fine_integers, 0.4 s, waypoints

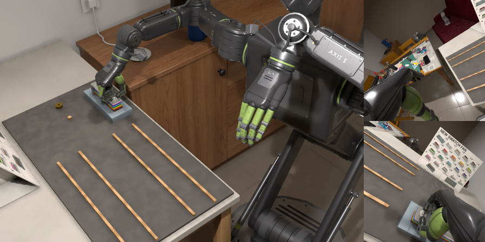R 303 -534 905, 6 8 -100, 98 -19 5, 8, tips 18 27 107, 18 57 109, 7 44 68, -10 41 60, -21 41 54. L 364 91 1190, 0 0 -100, -100 0 0, 96, tips 15 12 123, 21 -106 124, 4 -106 125, -13 -107 122, -28 -104 102. Base. Camera 1082 577 1945, -53 -54 -65, -67 74 -6
30313,-53383,90509,-24083,-19823,-1519,772,1763,2743,10713,1838,5658,10857,656,4371,6786,-975,4113,5982,-2139,4077,5440,36404,9142,119045,-22223,22199,20,9600,1504,1198,12309,2111,-10566,12423,397,-10620,12530,-1255,-10690,12154,-2815,-10437,10222,0,0,0

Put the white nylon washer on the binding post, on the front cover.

30245,-53398,90227,-24070,-19809,-1486,2377,1616,1764,10643,1643,7155,10738,656,4371,7086,-975,4113,6182,-2139,3978,5640,36418,9118,119046,-22225,22199,29,9600,1502,1196,12309,2112,-10564,12424,397,-10618,12530,-1256,-10691,12154,-2815,-10436,10223,7,0,0
